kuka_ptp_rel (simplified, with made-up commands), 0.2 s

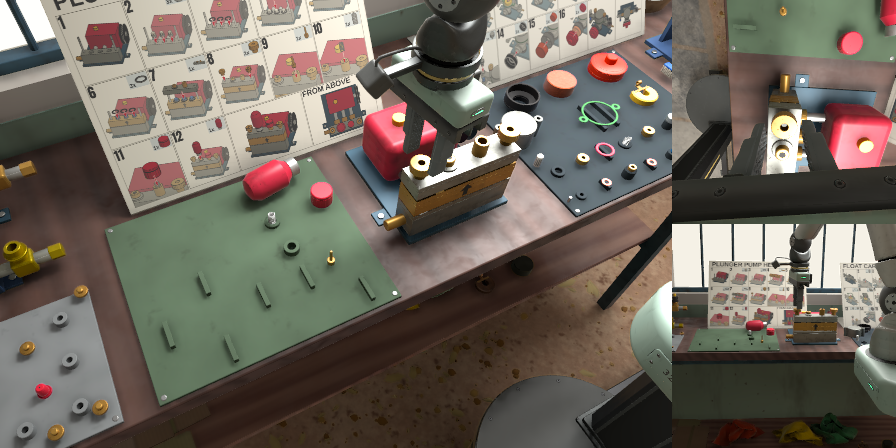R joints 41 17 -18 118 8 46 108, 278 -355 144, 1 0 -100, 15 -99 0, 36. Torso joints 531. Camera 587 5 621, -28 -53 -80, -89 45 1

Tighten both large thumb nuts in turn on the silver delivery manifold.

PTP_REL {A1 1.70, A2 -2.19, A3 1.04, A4 0.25, A5 -1.97, A6 1.61, A7 -10.53}
